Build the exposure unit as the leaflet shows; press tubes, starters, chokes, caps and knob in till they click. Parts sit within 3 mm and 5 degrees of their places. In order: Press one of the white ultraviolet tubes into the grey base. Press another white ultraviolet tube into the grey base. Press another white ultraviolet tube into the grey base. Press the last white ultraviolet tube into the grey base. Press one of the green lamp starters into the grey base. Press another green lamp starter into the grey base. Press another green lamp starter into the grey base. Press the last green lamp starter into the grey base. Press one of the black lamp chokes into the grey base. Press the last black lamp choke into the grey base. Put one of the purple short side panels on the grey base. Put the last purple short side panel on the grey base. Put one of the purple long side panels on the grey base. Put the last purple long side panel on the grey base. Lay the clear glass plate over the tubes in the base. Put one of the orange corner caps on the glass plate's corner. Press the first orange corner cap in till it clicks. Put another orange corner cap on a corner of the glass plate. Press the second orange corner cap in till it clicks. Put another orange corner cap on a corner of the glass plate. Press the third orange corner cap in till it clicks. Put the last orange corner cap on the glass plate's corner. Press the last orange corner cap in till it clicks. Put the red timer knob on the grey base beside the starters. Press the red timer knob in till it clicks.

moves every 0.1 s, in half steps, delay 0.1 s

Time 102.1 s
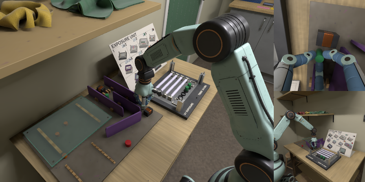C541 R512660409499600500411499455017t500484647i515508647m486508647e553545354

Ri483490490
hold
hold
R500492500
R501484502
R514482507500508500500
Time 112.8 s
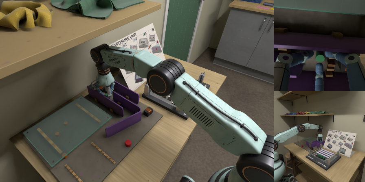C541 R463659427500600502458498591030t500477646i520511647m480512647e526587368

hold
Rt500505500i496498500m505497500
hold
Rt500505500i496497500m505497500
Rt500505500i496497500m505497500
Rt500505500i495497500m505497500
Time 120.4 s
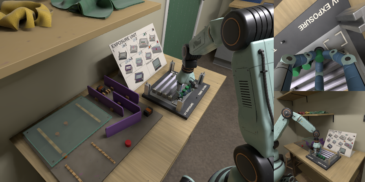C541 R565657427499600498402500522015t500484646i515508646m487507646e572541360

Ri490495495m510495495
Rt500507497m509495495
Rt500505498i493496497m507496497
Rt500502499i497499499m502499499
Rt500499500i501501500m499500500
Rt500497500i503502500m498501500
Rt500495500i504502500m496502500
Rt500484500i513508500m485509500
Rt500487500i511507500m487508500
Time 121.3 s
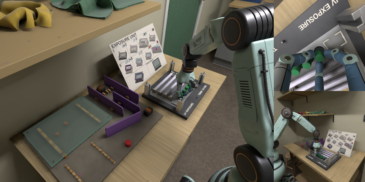C541 R565656427499600499402500522025t500479647i519510647m484509647e573541360

hold
hold
hold
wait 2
R500498500
R499484498
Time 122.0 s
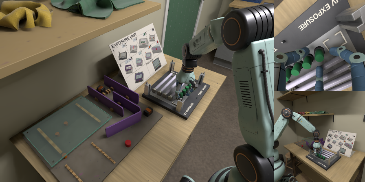C541 R565656427499600499402500522050t500467647i529516647m472516647e573541360

R496472498500496500500
R484474490500488500500
R469482479501478502500
R449480467501472502500
R431474458502468499500
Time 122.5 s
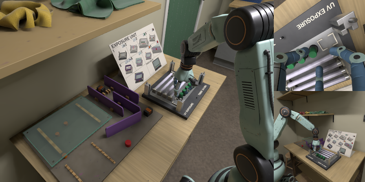C541 R560651424499600499401499511050t500467647i529516647m472516647e572538356

R424472452502466499500
R421472451500464500500
R422474453498464501500
R425480456498464501500
R428486461501464502500
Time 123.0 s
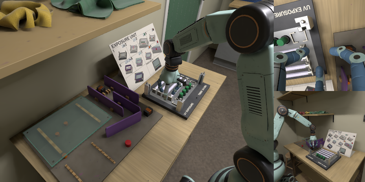C541 R542644412500600500402500481050t500467647i529517647m472516647e568534345

R434492464501464502500
R442500468500464500500
R450510474500464500500
R459522482500466503500
R467532486500466503500
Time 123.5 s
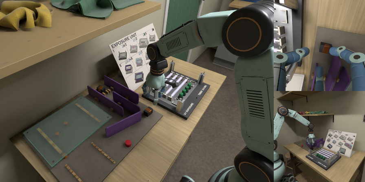C541 R524643403500600501416501446050t500467647i529517647m472516647e564534342

R478536489500470500500
R486534496500476500500
R493528498500482500500
R497520500501488502500
R500510500501494502500
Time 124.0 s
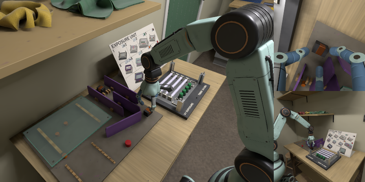C541 R519652401500600501430500428050t500467647i529517647m472516647e560537345

hold
R500502500
hold
R500502500
R502512499499500498500
R502524499
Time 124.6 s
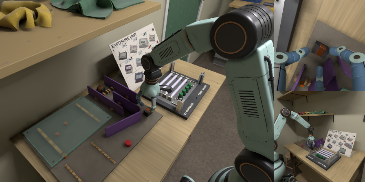C541 R519653401499600501432500427050t500467647i529517647m472516647e559537345

R500532500
R500532500
R500526500
R500520500
R500510500
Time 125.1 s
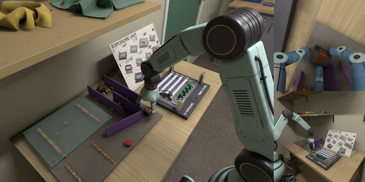C541 R519661401500600500432500427050t500467647i529517647m472516647e557540349

hold
hold
Rt500505500i495497500m504497500
hold
Rt500505500i495497500m504497500
Rt500505500i495497500m505498500
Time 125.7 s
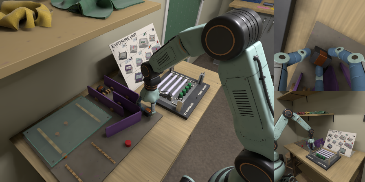C541 R519662401500600501432500427041t500472647i525514647m475514647e556540349

Rt500505500i495497500m505498500
Rt500505500i495497500m505498500
Rt500499500i495497500m505497500
Rt500504498i494496497m506496497
Rt500513494i484491491m515491491
Rt500521490i475487484m524487485
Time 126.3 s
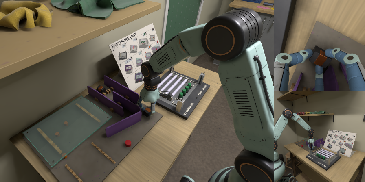C541 R519662401500600501432500427031t500476646i520510647m480511647e556540349

R500500500t500522489i474486483m526486484
Rt500520490m525486485
Ri475486484
Rt500519491
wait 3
R500492500
R503484503
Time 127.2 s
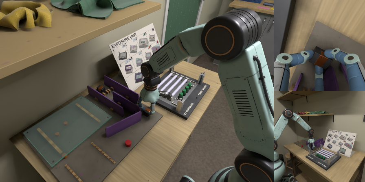C541 R519662401500600501432500427028t500478645i519510646m481511646e556540349

R515478511
R530478524
R545474535
R556470542
R565466550
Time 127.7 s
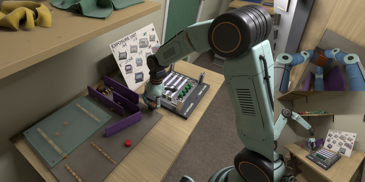C541 R527656407500600501432500427028t500478645i519510646m481511646e560539349

R574464555
R578464560500496497500
R577466558500494497500
R577466558500492500500
R578468560500492500500
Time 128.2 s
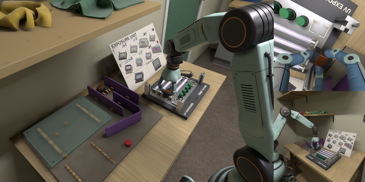C541 R547646422500600500434500425028t500478645i519510646m481511646e567537352

R579472561500492500500
R579476561502494499500
R578482563
R578490566
R579502567
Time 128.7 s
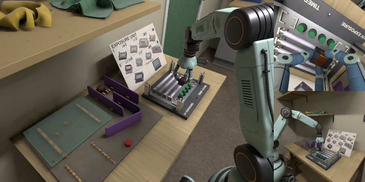C541 R569640439500600500438500422028t500478645i519510646m481511646e574540360

R575514565i474487484m526487485
R565530560
R556542552
R542546541
R527546527
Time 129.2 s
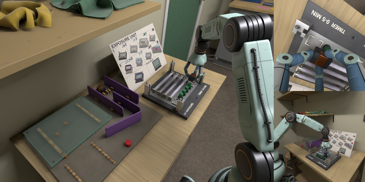C541 R587647455500600500438500422027t500478645i518510646m481511646e581550374

R514538514
R505528506
R501516502
hold
hold
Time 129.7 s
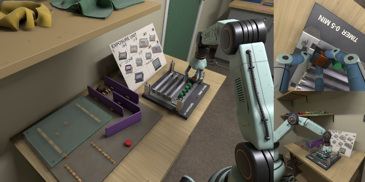C541 R590655458501600501438501422027t500478645i518510646m481511646e583556380

hold
hold
R500500500498498504500
R500502503496498508500
R500504503495498507500
R500504500
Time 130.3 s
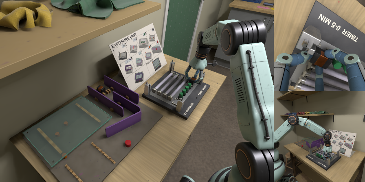C541 R589655458497600499438497421027t500478645i518510646m481511646e584556381

R502504499500500500500
R502504499
R500508500
R498510501
R499508498
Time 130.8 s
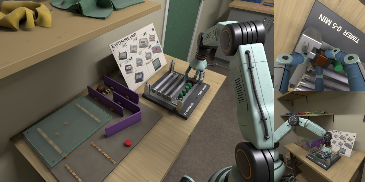C541 R590657458497600498439497421027t500478645i519510646m481511646e584557382

R499504498
hold
hold
R500506500t500527485i464481473m536481473
R500510500t500531481i461479467m540479467
R500514500t500531481i460479466m540479466
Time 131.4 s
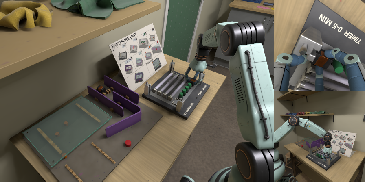C541 R590658458497600499439497421027t500479645i518510646m481511645e584558382

R499518498
R499522498
R499526498t500531481i461478467m539477468
R499532498
R499534498
R499534498
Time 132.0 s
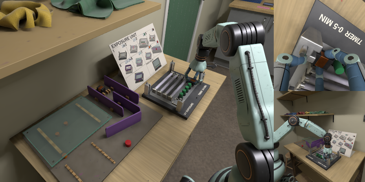C541 R590659458497600499439498421026t500480644i518510645m481511645e584558382

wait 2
R496524498t500526486i466481474m534480475
R496516498t500520490i471484481m528484482
R497508497t500514494i478488488m521488488
R497500497t500511496i482491491m517491491
R499496498t500510497i485493493m514493494
